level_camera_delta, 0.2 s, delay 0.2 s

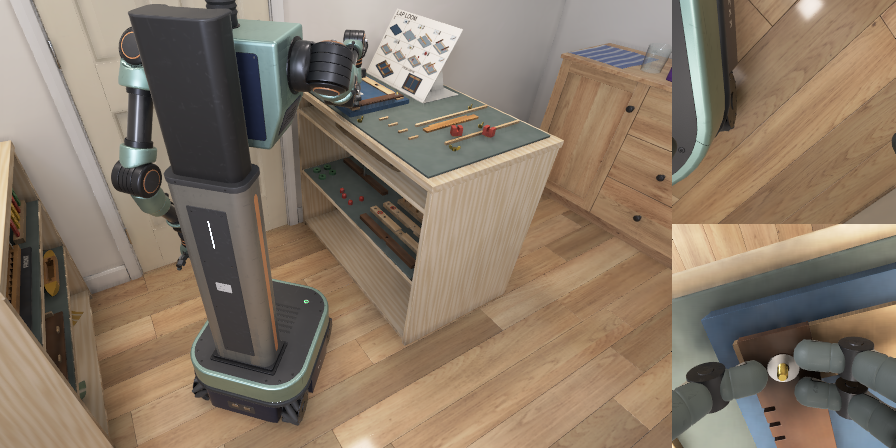R 68 640 1543, 1 100 0, -30 0 95, 14, tips 0 -18 130, 12 13 131, -12 13 131. L -516 1111 1100, -6 100 1, -96 -6 29, 126, tips 0 75 145, 12 -74 147, -12 -74 147. Base. Camera 1480, 0 62 78, 100 0 0

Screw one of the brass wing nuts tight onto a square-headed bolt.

R500493500500500500503t500499500i500502500m500502500 L500500500500500500500 B500500500
